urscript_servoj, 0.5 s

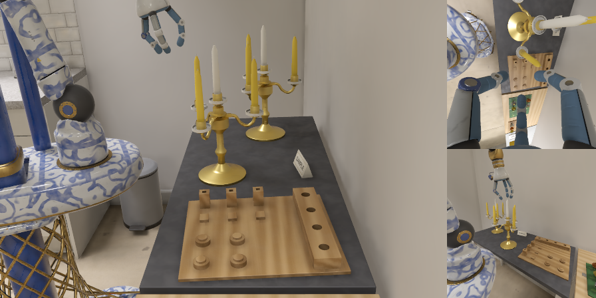R joints 20 -25 2 109 -2 79 31, 325 -97 443, 25 -13 -96, 61 -75 26, 51, tips 0 -34 146, 29 17 146, -29 17 146. Torso joints 536. Base. Camera 74 -1270 653, 29 87 -40, 94 -34 -6
servoj([0.3532, -0.4286, 0.0281, 1.9051, -0.0336, 1.3815, 0.5459])
rq_move(163)
set_thumb([0.000, -0.034, 0.146])
set_index([0.029, 0.017, 0.146])
set_middle([-0.029, 0.017, 0.146])
set_torso([0.536])
set_base([0.000, 0.000, 0.0000])

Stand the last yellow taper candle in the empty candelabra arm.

servoj([0.3529, -0.4331, 0.0280, 1.9052, -0.0332, 1.3941, 0.5461])
set_base([0.000, 0.000, 0.0001])
